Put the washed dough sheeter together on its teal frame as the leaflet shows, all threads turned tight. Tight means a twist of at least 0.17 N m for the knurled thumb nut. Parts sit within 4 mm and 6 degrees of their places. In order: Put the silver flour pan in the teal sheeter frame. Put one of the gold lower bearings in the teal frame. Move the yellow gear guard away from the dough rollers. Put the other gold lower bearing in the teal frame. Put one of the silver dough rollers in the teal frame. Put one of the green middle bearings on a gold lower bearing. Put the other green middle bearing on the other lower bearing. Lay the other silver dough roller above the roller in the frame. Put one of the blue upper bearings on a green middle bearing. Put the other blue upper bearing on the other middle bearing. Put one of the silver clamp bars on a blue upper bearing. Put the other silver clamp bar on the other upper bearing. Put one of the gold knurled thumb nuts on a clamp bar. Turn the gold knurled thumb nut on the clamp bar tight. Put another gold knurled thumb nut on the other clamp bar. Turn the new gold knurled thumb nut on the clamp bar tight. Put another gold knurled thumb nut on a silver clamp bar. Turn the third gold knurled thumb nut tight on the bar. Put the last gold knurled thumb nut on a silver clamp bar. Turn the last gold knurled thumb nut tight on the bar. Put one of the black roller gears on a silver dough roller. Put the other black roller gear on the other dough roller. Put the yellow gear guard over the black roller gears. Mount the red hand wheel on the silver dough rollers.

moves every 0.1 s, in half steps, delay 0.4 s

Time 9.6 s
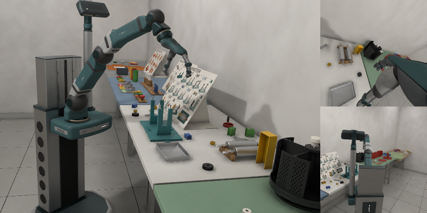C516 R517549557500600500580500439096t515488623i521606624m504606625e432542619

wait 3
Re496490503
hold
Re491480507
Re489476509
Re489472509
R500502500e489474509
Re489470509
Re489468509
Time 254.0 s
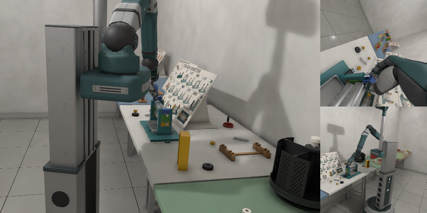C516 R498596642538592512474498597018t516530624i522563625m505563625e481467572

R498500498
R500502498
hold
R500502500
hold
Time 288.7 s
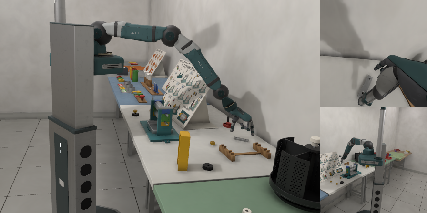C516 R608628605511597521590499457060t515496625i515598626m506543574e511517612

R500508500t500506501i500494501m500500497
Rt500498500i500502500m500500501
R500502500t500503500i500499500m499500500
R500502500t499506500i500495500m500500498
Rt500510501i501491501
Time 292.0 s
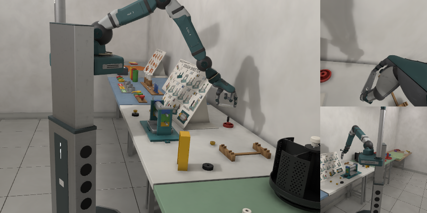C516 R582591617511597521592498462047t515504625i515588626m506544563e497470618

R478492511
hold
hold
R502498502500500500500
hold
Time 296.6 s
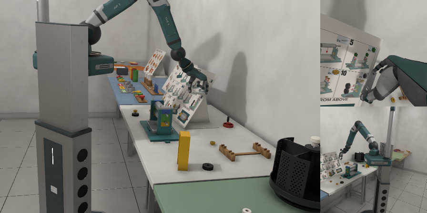C516 R553585642505597524599499484047t515505625i515589626m506545563e477460624

B496500509
B496500509
B495500509
B495500509
B496500508
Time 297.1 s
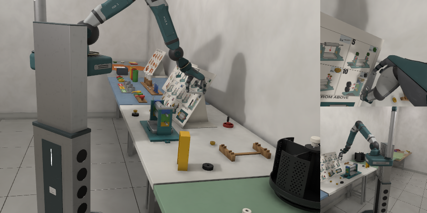C516 R550585644505597524599499487047t515505625i515589626m506545563e475460624

B496500508
B496500508
B496500508
B496500507
B496500507
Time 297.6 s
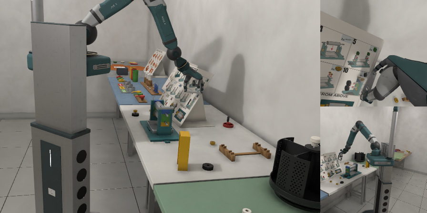C516 R548585647504597524600499491047t515505625i515589626m506545563e472460624

B496500507
B497500506
B497500505
B497500505
Rt502510500 B497500505
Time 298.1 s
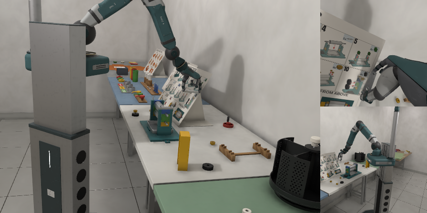C516 R545585649503597524600499493047t515505625i515589626m506545563e471460624

B498500504
B498500503
B498500503
B499500503
hold
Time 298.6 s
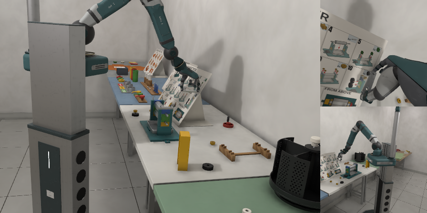C516 R543585651503597524600498495047t516505625i515589626m506545563e469460624

B499500501
Rt499509500
B498500505
B491500517
B481499535
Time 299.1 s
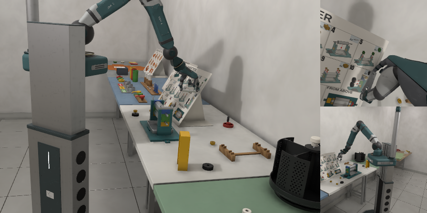C516 R542585651502597524600499496047t517505625i515589626m506545563e469460624

R496496498 B475499548
R494496497 B474499549
B479499540
B488500523
R504502502 B491500504
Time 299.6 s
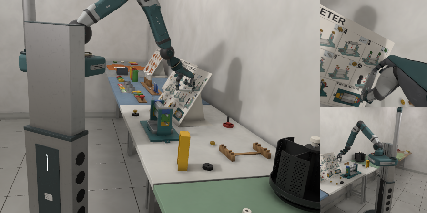C516 R533585658500597524600499506047t515505625i515589626m506545563e463460624

B482500490
R500498496 B467500482
B455501478
B450501476
B453501478
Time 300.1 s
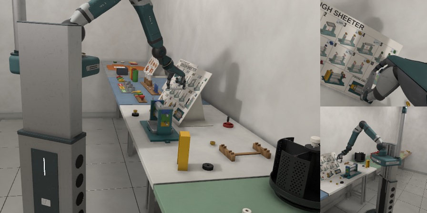C516 R526586659498597524599499512047t515505625i515589626m506545563e457460620

B463501482
B478500490
hold
hold
hold
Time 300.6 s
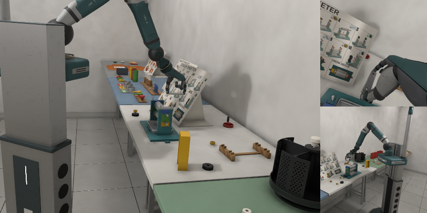C516 R523585624501597525600498504047t515505625i515589626m506545563e452460592

hold
hold
hold
hold
R486502516500496500500
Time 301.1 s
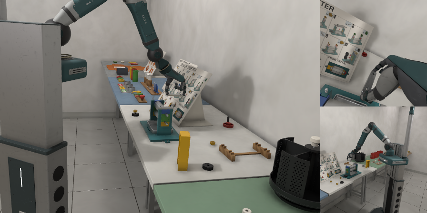C516 R523585622501597524600499504047t515505625i515589626m506545563e451460590

R468504534500492500500
R449508552500486500500
R436512565500484500500
R432514564502482500500
R434514559502484500500
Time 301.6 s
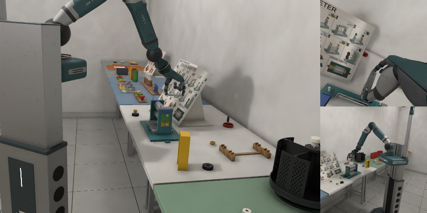C516 R519586626500597525600499507047t515505625i515589626m506545563e450460592

R448514546502486500500
R464516532500490500500
R480510516
hold
R498500502
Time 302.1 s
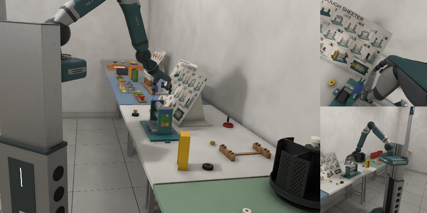C516 R503590641497597525598498521047t515505625i515589626m506545563e446460600

hold
hold
hold
hold
R500502500
R500506500500500502500
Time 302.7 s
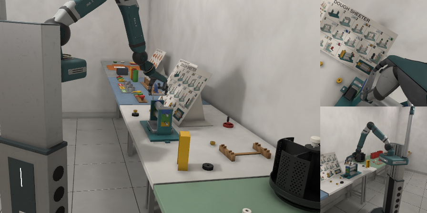C516 R501591643496597525597498523047t515505625i515589626m506545563e446460602

R500508500
R500508500
R500508500
R500510500
R500508500
hold
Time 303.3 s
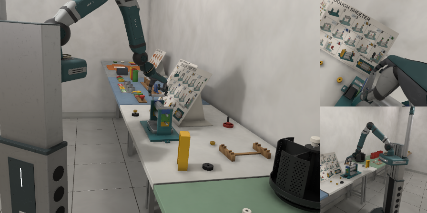C516 R500593643495597524597499523047t515505625i515589626m506545563e447462602

hold
R500500500
R500506500
R500512500t501510500
R500512500
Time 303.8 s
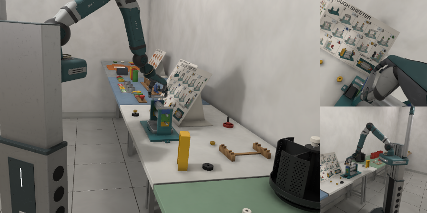C516 R500594643495597524597499523047t515505625i515589626m506545563e448463603

R500508500
R500504500
R500504500t501507500i500492500
R500504500t500502500i500497500
R500504500t500499500i500501500
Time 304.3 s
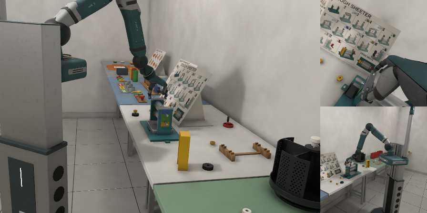C516 R500597643495597524597499523047t515505625i515589626m506545563e449465604

Rt500497500i500504500
Rt500496500i500505500
Rt500493500i500507500m500499505
Rt500495500i500504500m500498507
R500498498m500498508
R500486498m500500506
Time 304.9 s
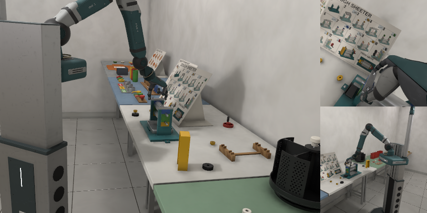C516 R500598643495597524597499523052t515502624i515592626m506545563e450465604

R500474500m500500504
R500470500
R500474500
R500486500m500500501
Ri500501499
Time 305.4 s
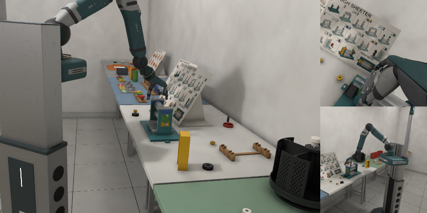C516 R500596643495597524597499523059t515496624i515597626m506543572e448463603

hold
Ri500501500
hold
Rt500499500i501501500m500500504
Rt500497500i503504500m499503520
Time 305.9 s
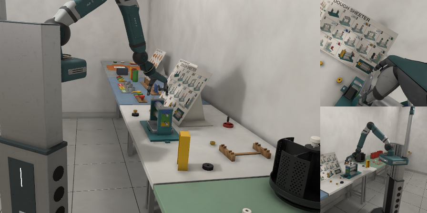C516 R501591643495597524597499523059t515496624i515597625m506543574e446461602

Rt500494499i505507499m498524541
Rt500493499i505506499m498555544
Rm499552528
Rm500538508
R500498500m500517500
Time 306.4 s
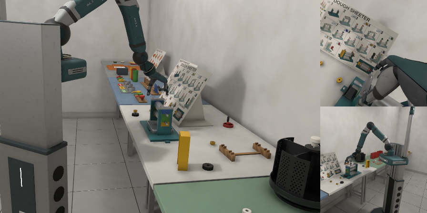C516 R500591643495597524597499523064t515494624i517601625m506544588e446461602

hold
hold
R501486512498496500500t500510501i500495501m500494500
R502476531496490498500t500516501i500488501m500488500
R503496557494482497500t500515501i500486501m500488500
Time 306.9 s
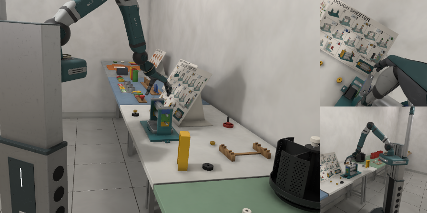C516 R500591643495597524597499523096t515488623i521605624m504604626e446460602

R504524581492476497500t500512500i500489500m500488500
R503542591491472495500t500513500i500490500m500488500
R499550593491472495500t500513500i500490500m500488500
R493550594493472495500t500512500i500490500m500488500
R488550595493472495500t500503500i500489500m500489500
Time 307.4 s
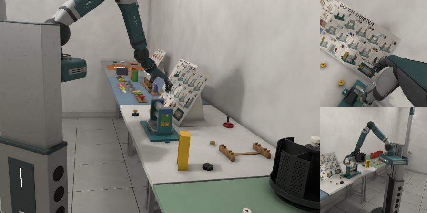C516 R501590651494598520594499533074t515503624i521592626m504594625e445463607

R486550595493474495500t500502500i500495500m500495500
R482550595493474495500t500502500i500495500m500496500
R479550594493474493500t500499500m500499500
R475548592495474493500t500503499i500495499m500497499
R473544587495476493500t500500499i500499500m500499500
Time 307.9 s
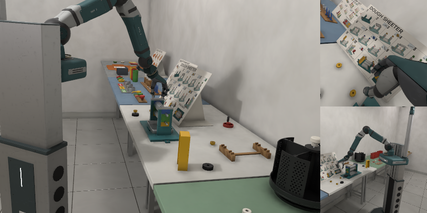C516 R500603676494599510582499557043t515518624i521576626m504575625e447479621

R474540579495478493500t500502500i500501500
R478532562497482496500
R483522544498488496500
R489512523500494498500
R495504507
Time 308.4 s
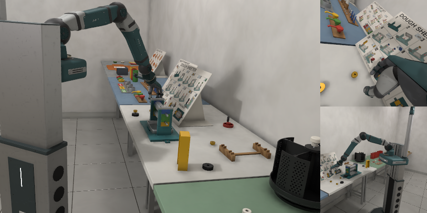C516 R495616700498600502566500575037t515520624i521572625m504572625e444497633

hold
hold
hold
R500518500
R500536500
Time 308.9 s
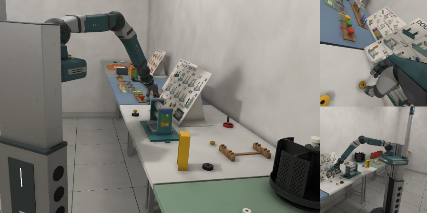C516 R492621708500600500560500580037t515521624i521573626m504573625e442502636

R500542500
R500540500i500499500
R500534498t500504499i500496499m500498499
R500526498t499500500i500499500m500499500
R500514500t500504500i500497500m500498500
R500508500t501507499i500496499m500498499
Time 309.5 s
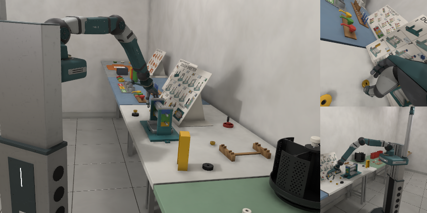C516 R492628708500600500560500580037t515521624i521573626m504573625e443510637

Rt500499500i501500500m499500500
R500502500t500498500i500502500m500501500
Rt500502501i500497501m500496501
R500500500t500503500i500496500
Rt500504500i500495500m500495500
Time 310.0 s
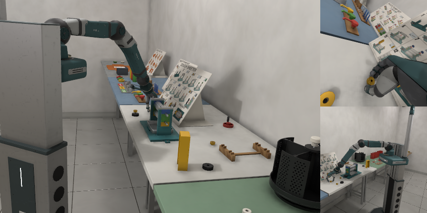C516 R492633708500600500560500580028t516526624i521568625m504570625e443514637

Rt500504500i500495500m500495500
Ri500495500m500495500
Rt500504500i500495500m500495500
Rt499500500i500499500m500499500
Rt500505499i500497499m500499499
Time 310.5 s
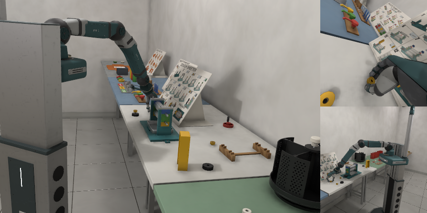C516 R492633708500600500560500580023t515527624i521565625m504566625e443514637

Rt501509498i500494498m500498499
Rt501512496i499493497m500497498
Rt501511497
Rt501511497i499492498m501495498
hold
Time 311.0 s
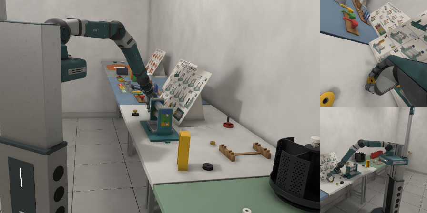C516 R492633708500600500560500580019t515528625i521562626m504563625e443514637

hold
hold
R500476500
R501452494
R508442469500504500500
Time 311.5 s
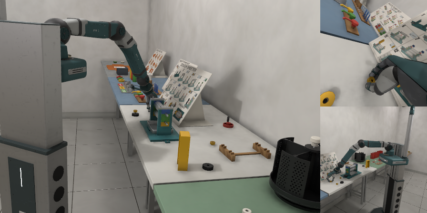C516 R492633708500600500560500580017t516530624i521561626m504562625e443514637

R515442439500508500500
R517442424500510500500
R516442415498512500500
R515442411498512502500
R513442409498512502500
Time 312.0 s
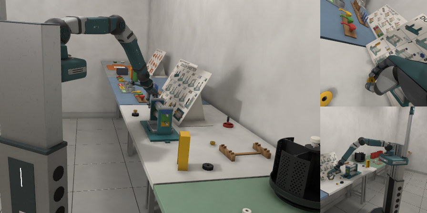C516 R493623704500600501562499578017t516530624i521561626m504562625e444500634

R511444409498512500500
R507442410500512500500
R503442410500514502500
R501442409498514502500
R499440411498512502500
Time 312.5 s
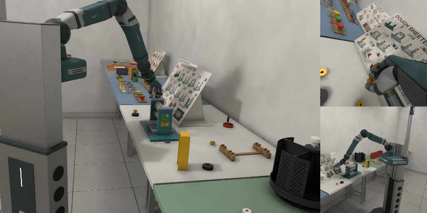C516 R496607681500600501570499571017t516530624i521561626m504562625e446478622

R497442411498512502500
R492454412498514500500
R490472420500512500500
R493502445498508502500
R497528471498504502500t499511497m500496499
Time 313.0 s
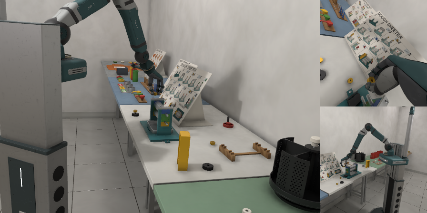C516 R496591657500600501578499562017t516530624i521561626m504562625e442460607

R501526490
hold
hold
hold
hold
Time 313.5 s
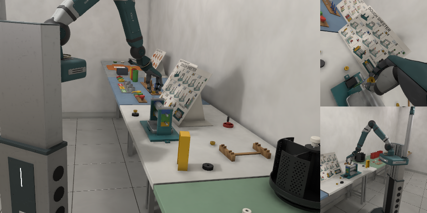C516 R494590642500600500583500556017t515530624i521561626m504562625e442457603

hold
R498500500498496496500
R494502499497490492500
R494506499499490492500
R498508500
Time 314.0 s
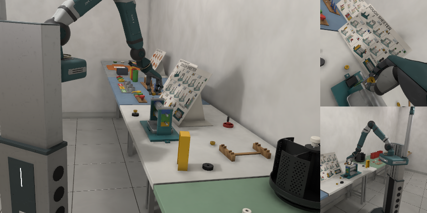C516 R494590642500600500583500556017t515530624i521561626m504562626e442457603

R500510500
R500510500500500500500
R500510500
R500508500t501510497
hold
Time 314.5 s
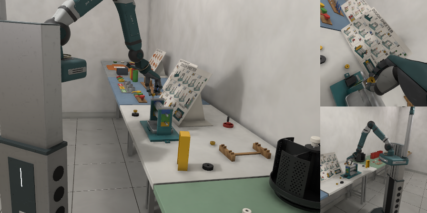C516 R494592642505600499580497560017t515530624i521561626m504562626e443459603

hold
R502502498505510505500t502512497i500491497m500495498
R502502498513520508500t502514496i500490496m500494497
R502502498515524510500t502515496
R502502496515524510500m501494498
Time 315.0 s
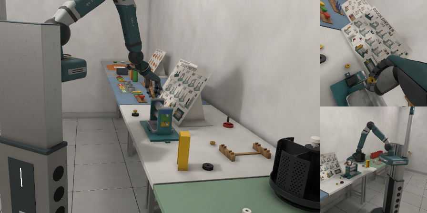C516 R494593642505600499580497560017t515530624i521561626m504562626e444460604

R502500496517524508500
R502500496517524506500
R502502496517524506500
R500502496519524506500
R500500496519524506500
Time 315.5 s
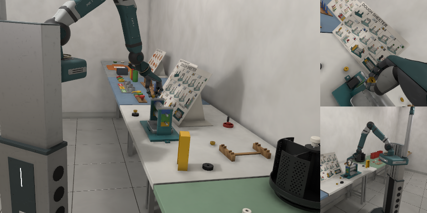C516 R494594642498599511590497544016t515530624i522560625m504562625e445460603

R500500496520522504500
R500500498512514503500
hold
hold
R500500502498498498500t501512497i499493498m500496499
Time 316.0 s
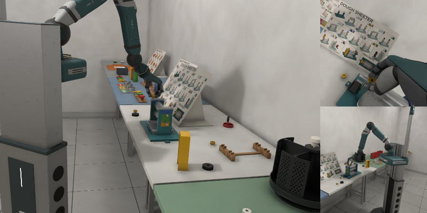C516 R494593642497596528598497522016t515530624i522560625m504562625e446461603

R502500502497494496500t500504499i499498499m500499499
R503500504495490495500t500499500i500501500m500501500
R505498505493488495500t500497500i500503500m500504500
R505498507489484493500t500496500i501505500m500506501
R507498507487482490500t499485499i500518500m500515500
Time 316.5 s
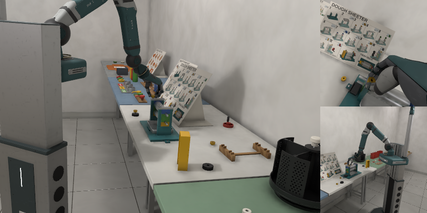C516 R494593642498595531598496519016t516530624i522560625m504561625e446461603

R507498507487482490500t499477499i500522501m500520501
R505498507485480490500t499479499i499518500
R505498505485480490500t500492500m500510500
R507498507485480490500t500501501
R507498507485480490500t500504501m501506500
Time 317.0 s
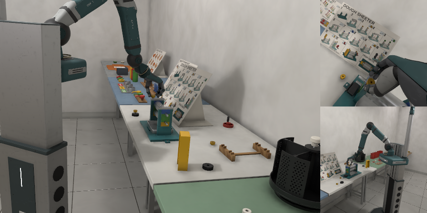C516 R496593642501598521594492533040t515518624i522573625m504573625e446461603

R507498509485480490500t500503500m500502500
R505498523491484495500
R508500535498492498500m500499500
R518500534500496500500
R531500526500500500500t501505500
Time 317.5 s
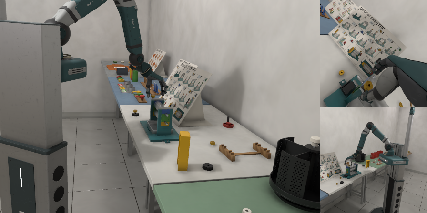C516 R498593644507599508585490552065t515506625i522586625m504587625e445461604

R539500511502504498500t499509500
R539500493502506498500t495510500
R523500475500506500500t492509500
R502500466500504500500t491503500
R484500468t494500500
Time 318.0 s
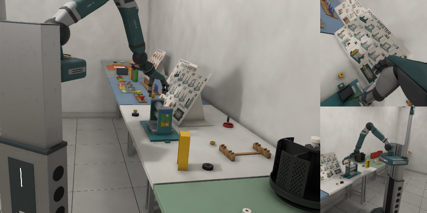C516 R502593650508599506582490557069t520502624i522586625m504587625e447464606

R472500479500500500500t496497500
R468502494500498500500t499494501
R469502510500496500500t502492501
R477502525500494500500t505492501
R490502535500494500500t509495501
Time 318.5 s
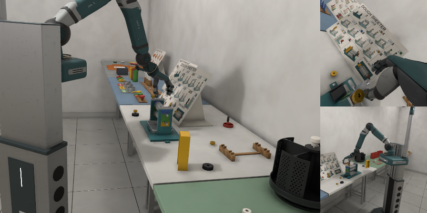C516 R505592644509599506584489553056t511515624i522586625m504586625e447462603

R510500533t512500501
R529500526t512506501
R539500509500504500500t507511501
R539500493500506500500t501513500
R525498477500506500500t497511500
